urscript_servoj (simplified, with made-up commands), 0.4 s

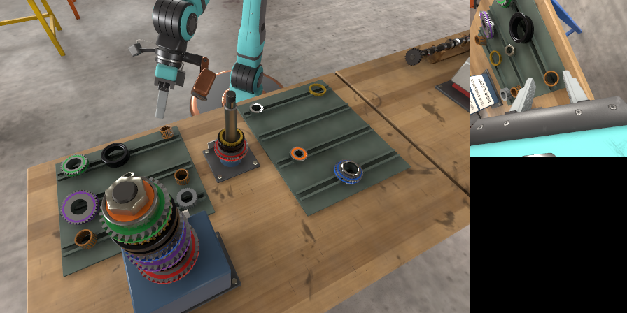R joints 45 -10 115 -3 41 -119, 488 -436 76, 37 -41 -83, -88 14 -46, 50. Camera 1014 -424 559, -54 21 -82, 34 94 1
servoj([0.7845, -0.1701, 2.0124, -0.0459, 0.7125, -2.0831])
rq_move(138)

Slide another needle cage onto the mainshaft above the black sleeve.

servoj([0.7626, -0.1507, 2.0112, -0.1050, 0.7178, -2.0373])
